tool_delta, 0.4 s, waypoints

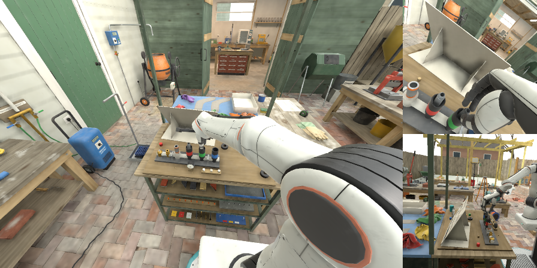R 4 546 567, -3 100 7, 13 -7 99, 15, tips 21 48 177, 34 85 179, 9 84 178, -15 61 79, -31 59 72. Base. Head 6 40. Camera 711, 0 64 77, 100 0 0

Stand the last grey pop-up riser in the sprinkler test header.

R484517464500500500517t500493499i500509499m500509499r500496511l500498508 B500500500
